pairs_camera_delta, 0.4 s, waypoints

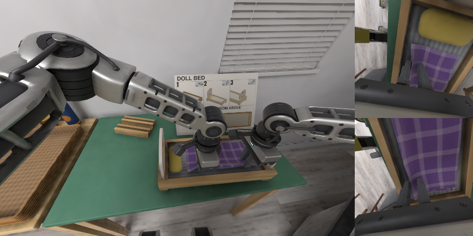R 249 156 430, 0 75 66, -9 -66 75, 16. L 82 167 421, 0 76 66, -9 -65 75, 16. Base. Camera 481, 0 -75 -66

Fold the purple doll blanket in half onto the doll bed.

R: position x=+1 y=-40 z=-34 rotation rx=-0.1 ry=+0.0 rz=+0.0 | L: position x=+0 y=-40 z=-36 | base forward=+0 left=+0 turn_left=+0.0
